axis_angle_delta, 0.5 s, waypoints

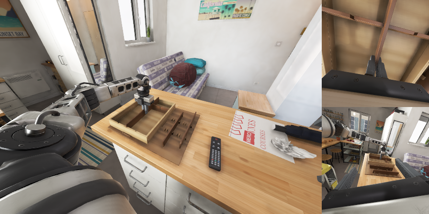R 417 -97 284, -12 99 -7, 90 14 42, 110. L 461 508 51, 0 0 -100, 21 -98 0, 5. Base. Camera 106 59 472, 62 55 -56, 67 -75 0

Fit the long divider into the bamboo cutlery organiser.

left position: 0.0 0.0 -1.8; gripper: 0.0
base: 0.0 0.0 0.0
